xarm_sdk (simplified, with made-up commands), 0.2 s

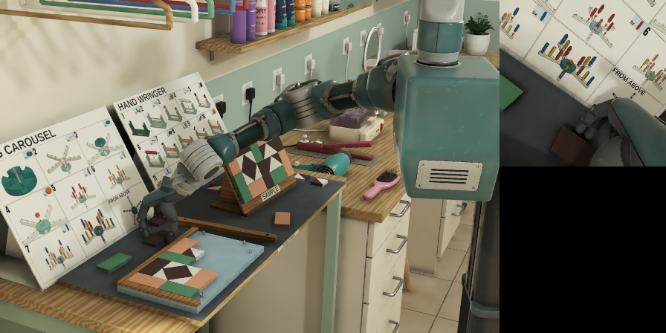R 603 -193 908, 1 0 -100, 92 -40 1, 47, tips 15 16 125, 24 78 125, 6 78 125, -10 41 66, -22 39 59. Base. Camera 245 1249 1609, 10 -93 -34, -99 -11 1
arm.set_servo_cartesian([603.0, -193.3, 907.7, 179.3, -0.2, 66.4])
arm.set_gripper_position(419)
arm.move_thumb(15.2, 15.7, 124.5)
arm.move_index(23.7, 77.7, 125.5)
arm.move_middle(6.5, 78.2, 124.9)
arm.move_ring(-9.9, 40.6, 65.8)
arm.move_little(-21.6, 38.6, 59.2)
base.move(0.0, 0.0, 0.0)

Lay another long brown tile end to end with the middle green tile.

arm.set_servo_cartesian([602.9, -193.0, 903.2, 179.3, -0.3, 66.4])
arm.set_gripper_position(421)
arm.move_thumb(15.3, 15.5, 124.5)
arm.move_index(23.7, 78.2, 125.5)
arm.move_middle(6.5, 78.3, 124.9)
arm.move_ring(-9.9, 40.7, 65.1)
arm.move_little(-21.4, 38.6, 59.3)
